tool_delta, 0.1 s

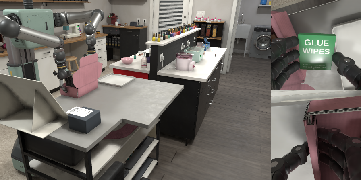R -446 542 1394, 15 99 -7, 44 0 90, 4, tips 0 -13 145, 23 9 146, 0 9 146, -23 9 146. L -315 489 1630, 1 100 0, 73 0 69, 51, tips 0 35 145, 23 -34 147, 0 -33 147, -23 -33 147. Base. Camera 588, 0 36 93, 100 -1 0

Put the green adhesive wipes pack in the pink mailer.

R500500500500500500496t500521489i500491496m500487494r500491497 L489459498500500483485t500495500i500502500m500503500r500504500 B500500500
